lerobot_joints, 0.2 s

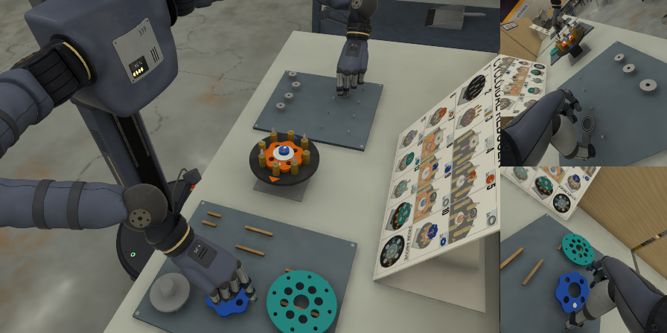R joints 111 67 -122 105 69 -46 44, 569 -347 48, 0 0 -100, 100 7 0, 69, tips 15 -11 124, 15 104 124, 6 44 74, -10 40 66, -22 39 60. L joints 71 63 -73 84 115 -71 -65, 531 316 21, 0 0 -100, -18 98 0, 27, tips 16 -17 106, 16 -76 108, 6 -43 74, -10 -40 66, -21 -39 59. Torso joints 641. Base. Camera 830 -571 707, -41 55 -73, 85 51 -9
{"right_j1.pos": 111.3, "right_j2.pos": 67.5, "right_j3.pos": -122.0, "right_j4.pos": 105.0, "right_j5.pos": 69.3, "right_j6.pos": -46.3, "right_j7.pos": 43.7, "right_grip.pos": 72, "right_thumb_x.pos": 15.5, "right_thumb_y.pos": -10.6, "right_thumb_z.pos": 123.5, "right_index_x.pos": 15.0, "right_index_y.pos": 104.0, "right_index_z.pos": 124.3, "right_middle_x.pos": 6.3, "right_middle_y.pos": 43.5, "right_middle_z.pos": 74.3, "right_ring_x.pos": -10.0, "right_ring_y.pos": 40.5, "right_ring_z.pos": 65.8, "right_little_x.pos": -21.5, "right_little_y.pos": 38.9, "right_little_z.pos": 59.6, "left_j1.pos": 70.7, "left_j2.pos": 63.0, "left_j3.pos": -72.7, "left_j4.pos": 84.5, "left_j5.pos": 114.6, "left_j6.pos": -71.4, "left_j7.pos": -65.2, "left_grip.pos": 29, "left_thumb_x.pos": 15.8, "left_thumb_y.pos": -17.4, "left_thumb_z.pos": 106.4, "left_index_x.pos": 16.2, "left_index_y.pos": -76.3, "left_index_z.pos": 107.7, "left_middle_x.pos": 6.4, "left_middle_y.pos": -43.5, "left_middle_z.pos": 73.8, "left_ring_x.pos": -9.9, "left_ring_y.pos": -40.1, "left_ring_z.pos": 65.9, "left_little_x.pos": -21.4, "left_little_y.pos": -38.6, "left_little_z.pos": 59.2, "t1.pos": 641.3, "forward.pos": 0.0, "left.pos": 0.0, "turn_left.pos": 0.0}

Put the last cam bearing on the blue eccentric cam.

{"right_j1.pos": 111.4, "right_j2.pos": 67.5, "right_j3.pos": -122.0, "right_j4.pos": 105.0, "right_j5.pos": 69.3, "right_j6.pos": -46.3, "right_j7.pos": 43.7, "right_grip.pos": 72, "right_thumb_x.pos": 15.5, "right_thumb_y.pos": -9.9, "right_thumb_z.pos": 124.2, "right_index_x.pos": 14.9, "right_index_y.pos": 103.5, "right_index_z.pos": 124.0, "right_middle_x.pos": 6.3, "right_middle_y.pos": 43.5, "right_middle_z.pos": 74.4, "right_ring_x.pos": -10.1, "right_ring_y.pos": 40.6, "right_ring_z.pos": 65.8, "right_little_x.pos": -21.3, "right_little_y.pos": 38.9, "right_little_z.pos": 59.7, "left_j1.pos": 68.9, "left_j2.pos": 62.4, "left_j3.pos": -72.9, "left_j4.pos": 83.7, "left_j5.pos": 114.2, "left_j6.pos": -70.0, "left_j7.pos": -66.4, "left_grip.pos": 29, "left_thumb_x.pos": 15.4, "left_thumb_y.pos": -17.4, "left_thumb_z.pos": 106.6, "left_index_x.pos": 16.2, "left_index_y.pos": -75.5, "left_index_z.pos": 107.7, "left_middle_x.pos": 6.4, "left_middle_y.pos": -43.5, "left_middle_z.pos": 74.0, "left_ring_x.pos": -9.9, "left_ring_y.pos": -40.1, "left_ring_z.pos": 65.6, "left_little_x.pos": -21.2, "left_little_y.pos": -38.6, "left_little_z.pos": 59.2, "t1.pos": 641.3, "forward.pos": 0.1, "left.pos": 0.0, "turn_left.pos": 0.0}
